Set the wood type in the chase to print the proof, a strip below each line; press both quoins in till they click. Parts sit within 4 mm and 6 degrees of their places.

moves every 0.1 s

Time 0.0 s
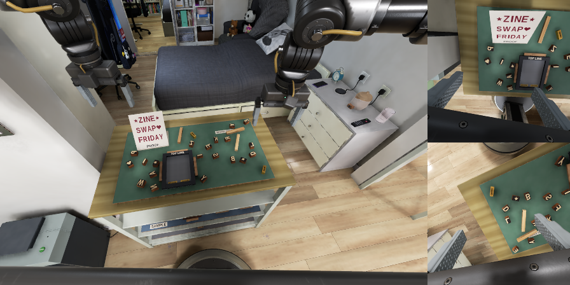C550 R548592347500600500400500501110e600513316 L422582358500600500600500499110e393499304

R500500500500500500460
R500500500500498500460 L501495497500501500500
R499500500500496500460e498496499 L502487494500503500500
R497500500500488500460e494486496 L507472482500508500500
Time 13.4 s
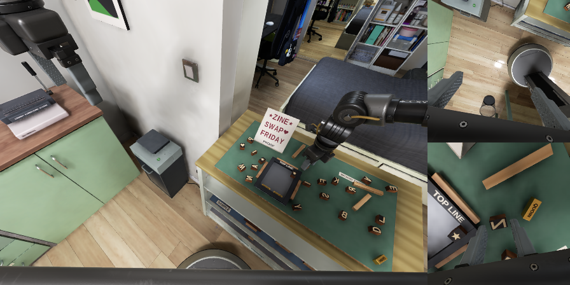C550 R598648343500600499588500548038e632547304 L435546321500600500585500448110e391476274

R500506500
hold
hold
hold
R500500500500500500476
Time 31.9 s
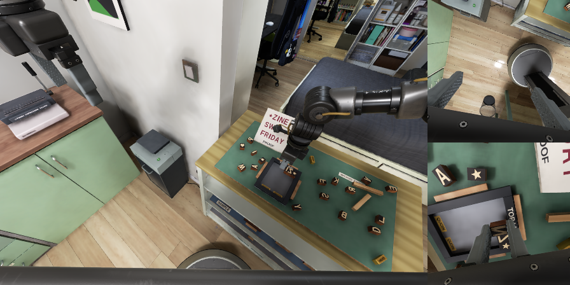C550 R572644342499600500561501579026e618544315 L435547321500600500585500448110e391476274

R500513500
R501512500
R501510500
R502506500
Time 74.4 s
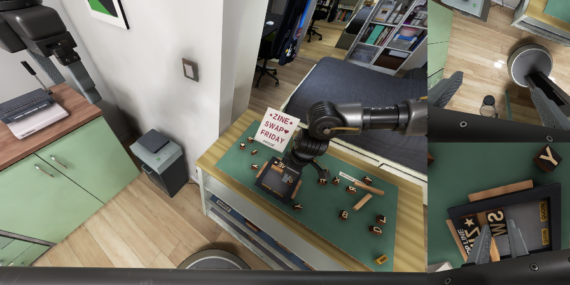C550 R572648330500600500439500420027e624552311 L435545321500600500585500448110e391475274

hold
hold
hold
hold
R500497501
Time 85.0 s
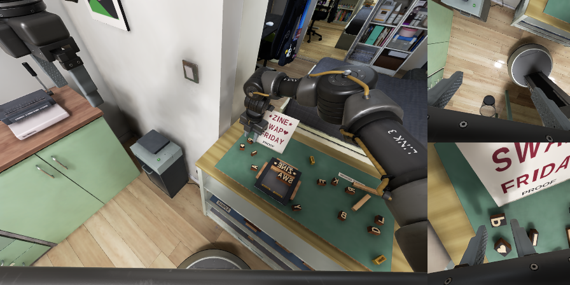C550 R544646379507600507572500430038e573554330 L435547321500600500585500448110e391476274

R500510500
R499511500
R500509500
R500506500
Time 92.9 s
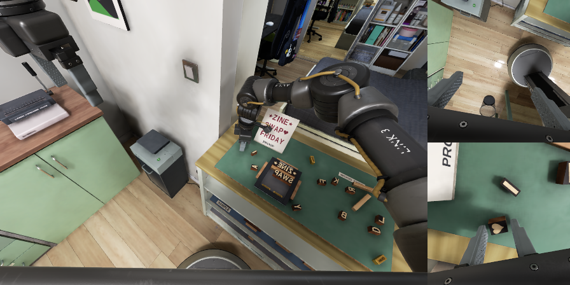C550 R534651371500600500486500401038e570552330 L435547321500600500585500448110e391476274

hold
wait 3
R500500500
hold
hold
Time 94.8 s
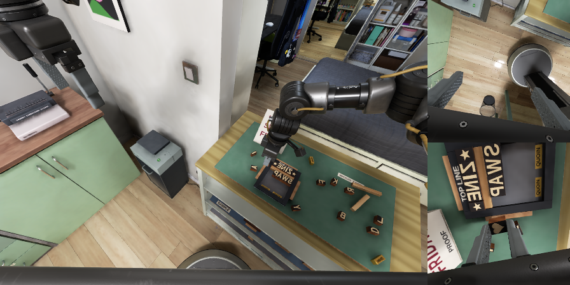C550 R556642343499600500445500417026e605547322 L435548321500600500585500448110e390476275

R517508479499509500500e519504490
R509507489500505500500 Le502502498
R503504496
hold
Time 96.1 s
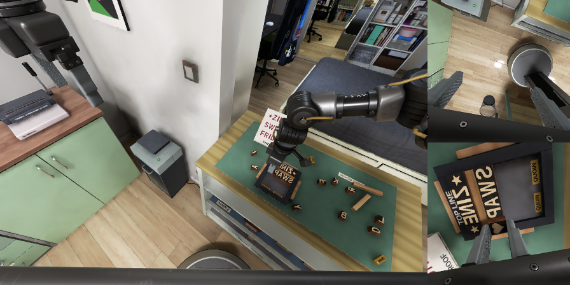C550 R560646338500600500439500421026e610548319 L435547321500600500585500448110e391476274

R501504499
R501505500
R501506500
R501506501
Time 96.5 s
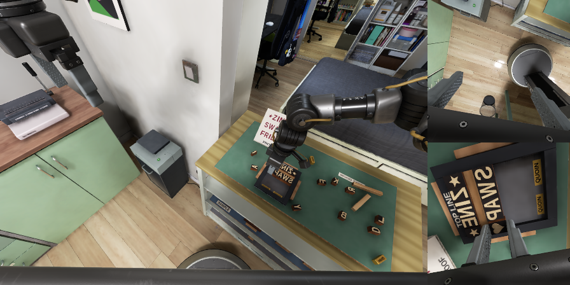C550 R560648339500600500439500421026e610550319 L435547321500600500585500448110e391476274

R501506501
R500505501
hold
hold
hold
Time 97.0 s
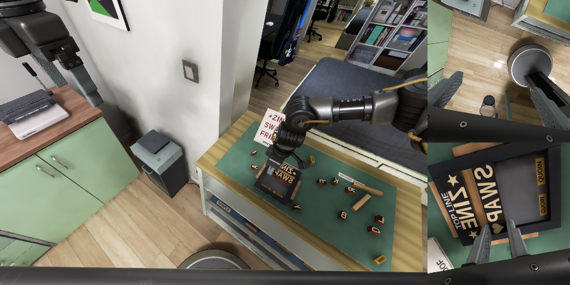C550 R560650339500600500439500421026e610551320 L435547321500600500585500448110e391476274

R500500500500500500510
R500500500500500500504
hold
hold
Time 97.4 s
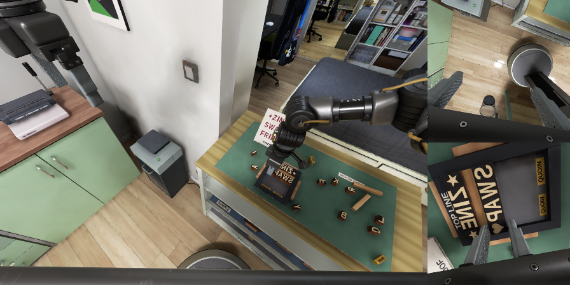C550 R560650339500600500439500421030e610551320 L435547321500600500585500448110e391476274

R501498500
R502493500
R507486498
R517480496500499500500
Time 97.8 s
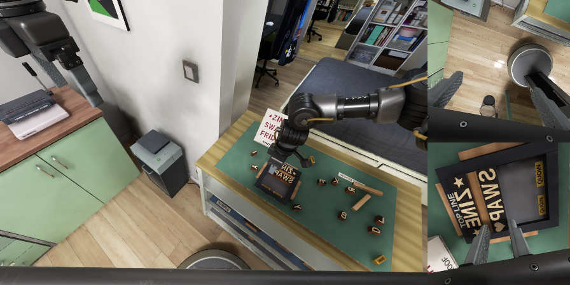C550 R562646338500600500439500421030e612550319 L435547321500600500585500448110e391476274

R533478493500498500500
R551480490500497500500
R564488486499496500500
R571495484499495500500e552494455
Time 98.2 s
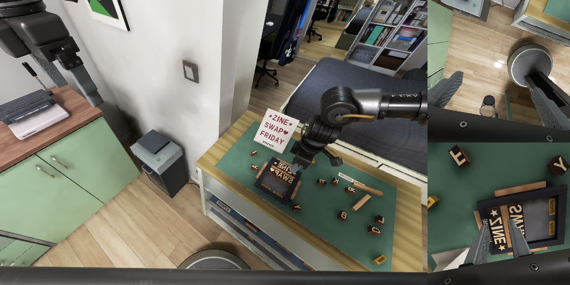C550 R583640334500600500443500418030e627545308 L435547321500600500585500448110e391476274

R574499483500495500495e550495450
R574500483500495500500e544498449
R575500484500495500500e538500449
R573500484500495499500
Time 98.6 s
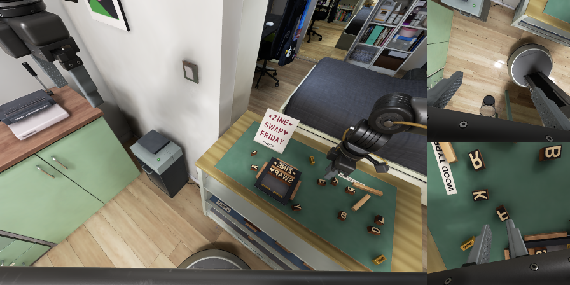C550 R612640328499600500449499414025e645544288 L435547321500600500585500448110e391476275

R574501484500496499500
R572502484500496499500
R569506485500496500500
R559511488500496500500
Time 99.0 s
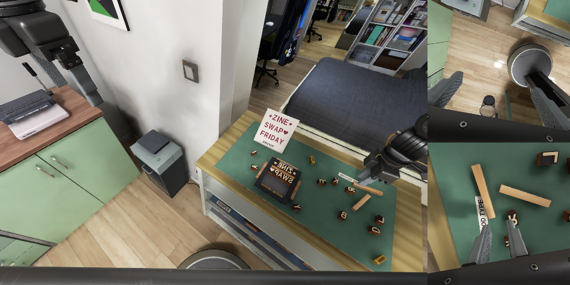C550 R640641322499600500454499411025e655546271 L435547321500600500585500448110e391476274

R543515491500497499500
R525514495500498499500
R511509498
R504504500
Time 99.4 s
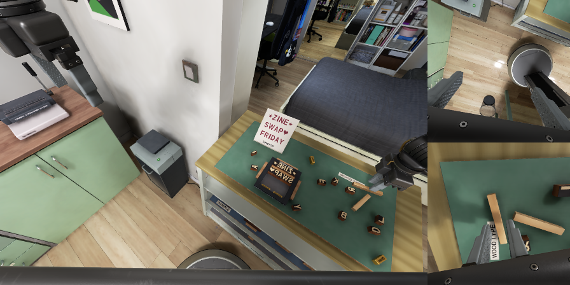C550 R649646320499600500456499410025e656548267 L435547321500600500585500448110e391476274

hold
R500500500
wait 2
R499503500
R499507500
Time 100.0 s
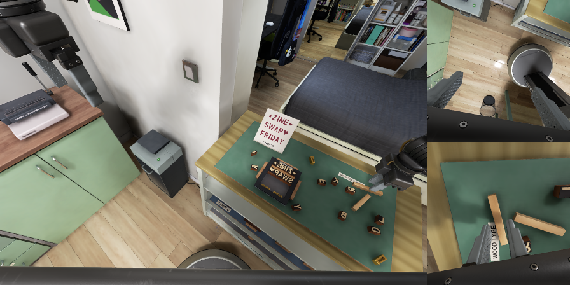C550 R650646320499600500456500410025e656549267 L435547321500600500585500448110e391476274

R499511500
R499514500
R499512501
R500508500
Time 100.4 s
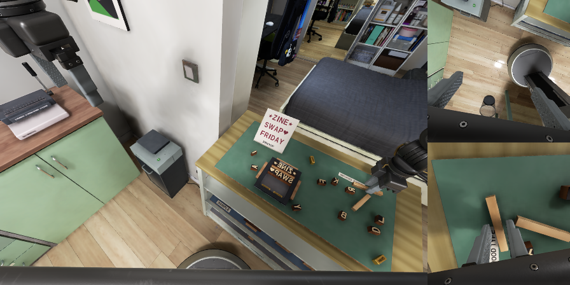C550 R649651320500600500456499410025e655550268 L435547321500600500585500448110e391476274

hold
R500501499
R500500499500500500476
hold
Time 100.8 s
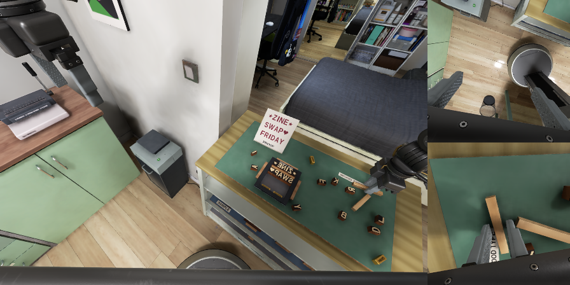C550 R649652320500600500456500410020e655551269 L435547321500600500585500448110e391476274

hold
hold
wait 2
R500494500
R499488500
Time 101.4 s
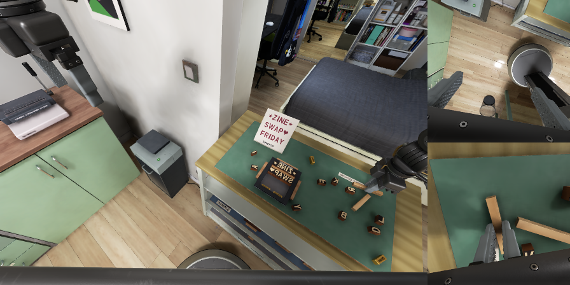C550 R649652320500600500456499410012e655551268 L435547321500600500585500448110e391476274

R494479501
R486474501
R470474503500502500500
R453480504500503500500e495489512
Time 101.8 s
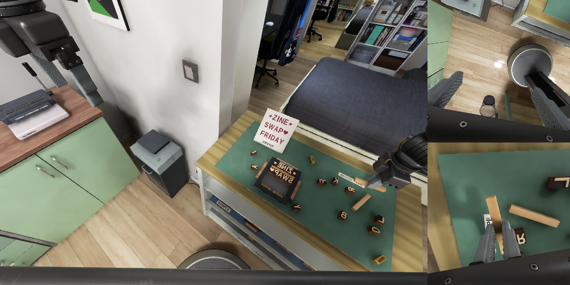C550 R644643321500600500455500411012e656548267 L435547321500600500585500448110e391476275

R437489505500504500500
R427495505500505500500
R423499505499505500500
R423500506499505501500e473495549
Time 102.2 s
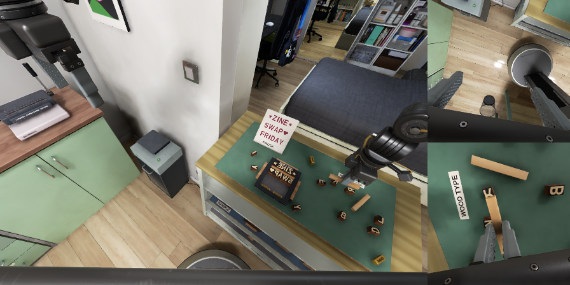C550 R621640322500600500450501413012e651546279 L435548321500600500585500448110e390476275

R422500506500505501500
R423500505500505501500
R423500505500505501500
R425502505500505501500e449501552
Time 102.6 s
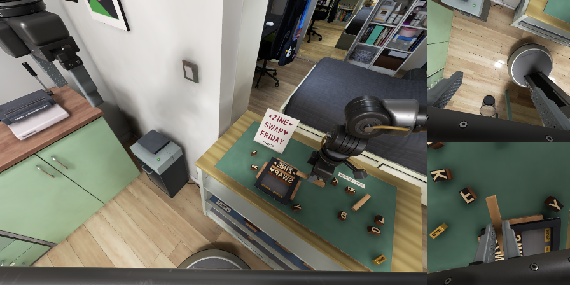C550 R591640324500600500445500417012e636545300 L435547321500600500585500448110e391476274

R434506505500505500500
R446510504500504500500
R466511502
R483510501500501501500
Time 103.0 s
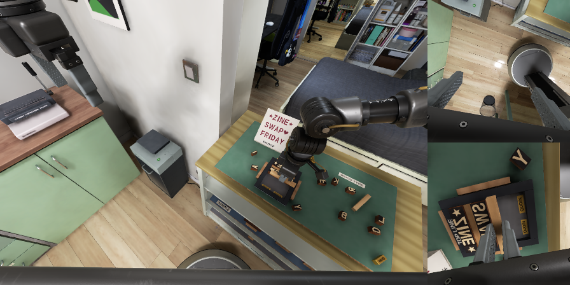C550 R565643326500600500440500420012e618547315 L435547321500600500585500448110e391476274

R495506500
hold
hold
hold
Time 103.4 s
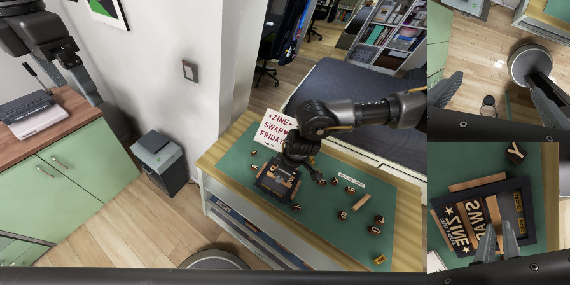C550 R563645326499600500439500420012e617549316 L435547321500600500585500448110e391476274

R499506501501500502500
R498511502503500504500
R499510501504500505500
R500505500504500504500
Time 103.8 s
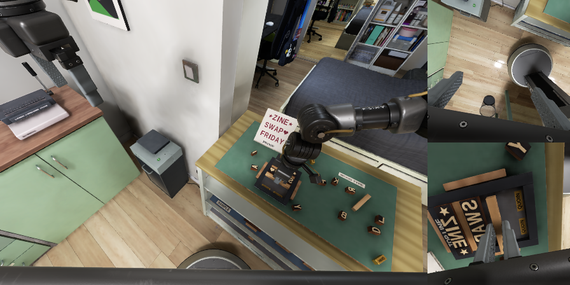C550 R563648326496600503439500420012e619552314 L435547321500600500585500448110e391476274

R501503499
R501503499
R501503499
R501502499
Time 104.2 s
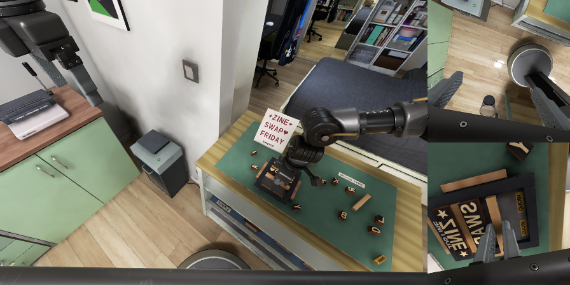C550 R563649326494600505439500420012e621553313 L435547321500600500585500448110e391476274

R501503499499500499500
R501503500498500498500
R499504500497500496500
R499504500496500495500
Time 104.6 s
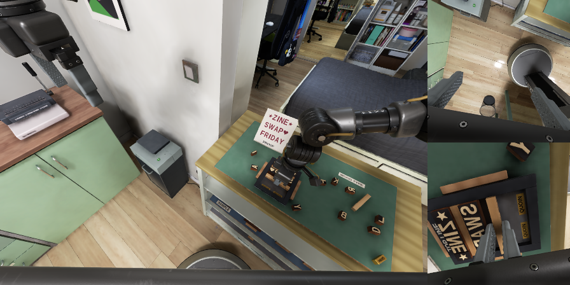C550 R563650326496600503439500421012e619553314 L435547321500600500585500448110e391476274

R499503500
R500502501
R500501500
hold
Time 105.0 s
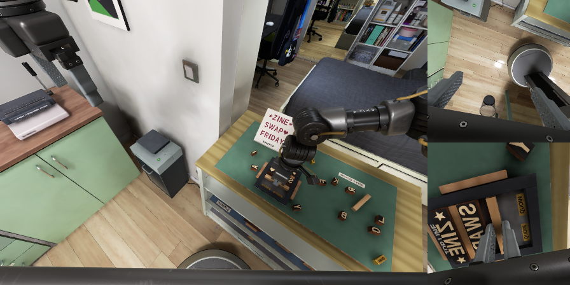C550 R563651326499600500439499420012e617554316 L435547321500600500585500448110e391476274

hold
hold
R500500500500500500510
R500500500500500500505
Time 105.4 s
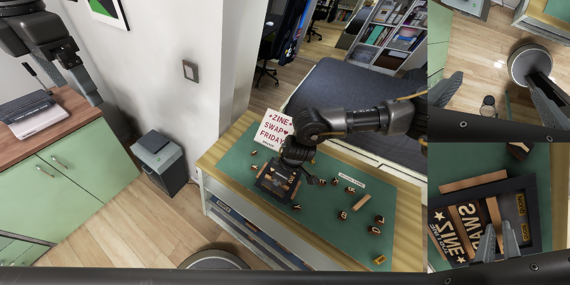C550 R563651326499600500439500420012e617554316 L435547321500600500585500448110e391476274

hold
hold
R500499500
R500495500
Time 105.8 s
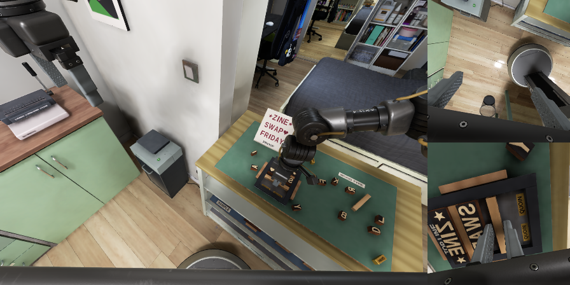C550 R563651326499600500439499420017e616554316 L435547321500600500585500448110e391476274

R499492499500500499500
R497492495
R493495490
R490498486
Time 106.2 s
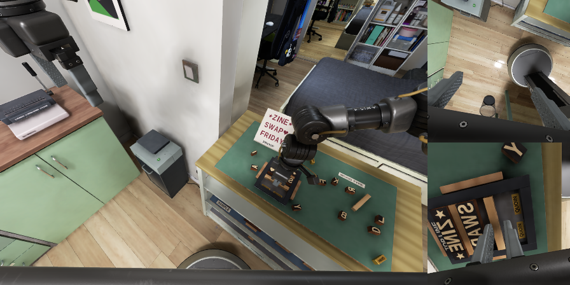C550 R562649325500600500439500420017e615552317 L435547321500600500585500448110e391476274

R490501485e491500505
R493505490
R497506496
R502506503
